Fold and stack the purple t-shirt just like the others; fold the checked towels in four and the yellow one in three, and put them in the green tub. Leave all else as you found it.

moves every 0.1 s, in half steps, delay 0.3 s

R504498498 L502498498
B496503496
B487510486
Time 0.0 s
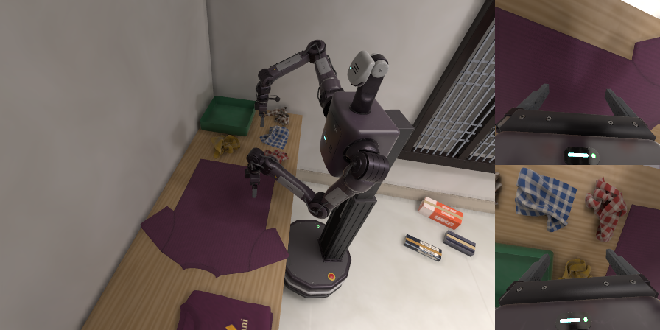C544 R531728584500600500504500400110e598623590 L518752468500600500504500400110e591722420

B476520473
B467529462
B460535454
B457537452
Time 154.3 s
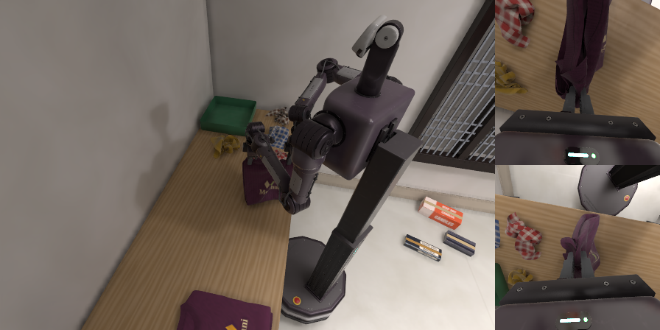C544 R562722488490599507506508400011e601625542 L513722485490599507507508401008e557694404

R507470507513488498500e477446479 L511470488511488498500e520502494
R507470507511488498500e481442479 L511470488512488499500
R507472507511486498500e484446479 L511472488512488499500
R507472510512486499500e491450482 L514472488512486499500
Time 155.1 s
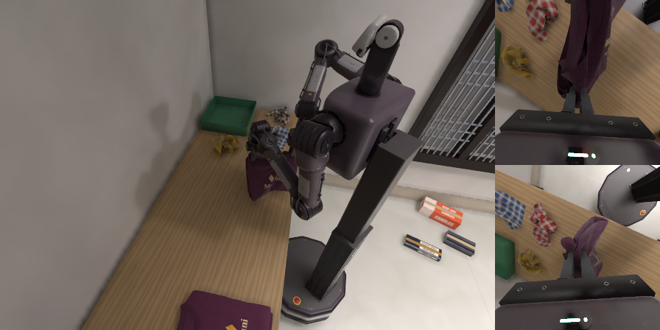C544 R564710492489597523526525407011e592602533 L517710480489597523526525407007e567694398

R509478521511488498500 L514478496509490499500
R506482520509492499500 L512482497507492500500
R506490513506494501500 L508490497504494499500
R504494507503496501500 L506494498503496501500
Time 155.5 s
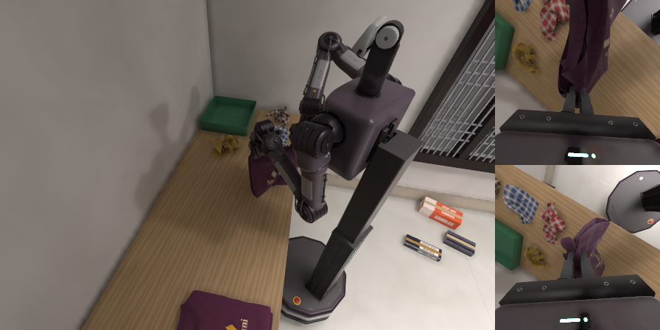C544 R566704496488595529534532412011e593595531 L519704479488595529534532412007e571693395

R502496503 L504496499
hold
hold
hold
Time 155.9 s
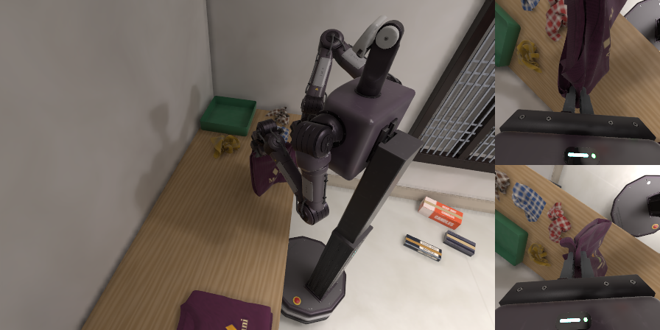C544 R566703499487594531537534413011e595594532 L520703479486594531537534414007e571692393

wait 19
B499501502
B498506509
B495512519
B492518529
B489524538
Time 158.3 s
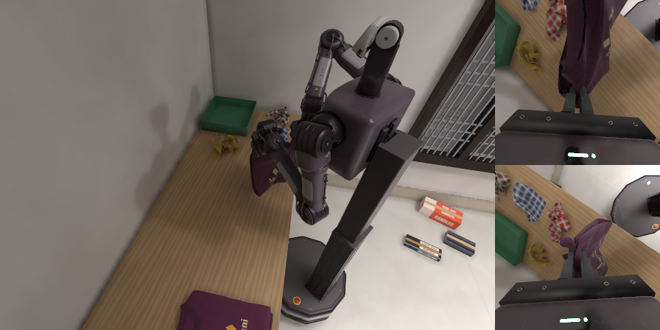C544 R566703498487594531537534414011e593594531 L520703478486594531538534414007e571692391

B486529546
B483533553
B481537560
B480541566
